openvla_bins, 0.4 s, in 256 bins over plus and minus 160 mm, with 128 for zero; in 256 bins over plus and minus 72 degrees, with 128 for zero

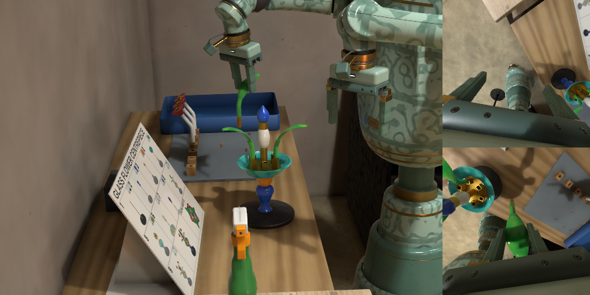R 64 -164 1837, 16 87 47, -69 -24 68, 40. L 277 -49 1411, 5 93 37, -71 -23 66, 110. Base. Camera 847, -4 -93 -37

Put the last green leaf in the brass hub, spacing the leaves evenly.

152 130 88 125 64 103 75 128 128 128 128 128 128 255 128 128 128
